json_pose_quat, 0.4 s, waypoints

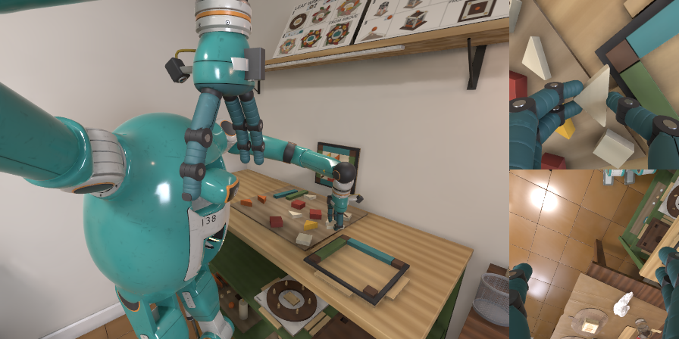R 327 -250 451, 0 0 -100, 0 100 0, 126, tips 0 -75 146, 12 74 147, -12 74 147. L 430 372 75, -7 29 -96, 34 -89 -29, 22, tips 0 20 145, 12 -19 146, -12 -19 146. Base. Camera 472 -506 534, -38 88 -28, 92 39 0
{"right": {"position": [0.327, -0.250, 0.451], "rotation": [0.000, 0.001, 1.000, 0.000], "gripper": 0.126, "thumb": [0.000, -0.075, 0.146], "index": [0.012, 0.074, 0.147], "middle": [-0.012, 0.074, 0.147]}, "left": {"position": [0.430, 0.372, 0.075], "rotation": [0.150, -0.973, -0.178, 0.009], "gripper": 0.022, "thumb": [0.000, 0.020, 0.145], "index": [0.012, -0.019, 0.146], "middle": [-0.012, -0.019, 0.146]}, "base": [0.000, 0.000, 0.000]}

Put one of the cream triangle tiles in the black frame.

{"right": {"rotation": [0.000, 0.001, 1.000, 0.001]}, "left": {"position": [0.484, 0.325, 0.065], "rotation": [0.170, -0.976, -0.138, 0.012], "gripper": 0.008, "thumb": [0.000, 0.012, 0.142], "index": [0.012, -0.012, 0.144], "middle": [-0.012, -0.014, 0.145]}}
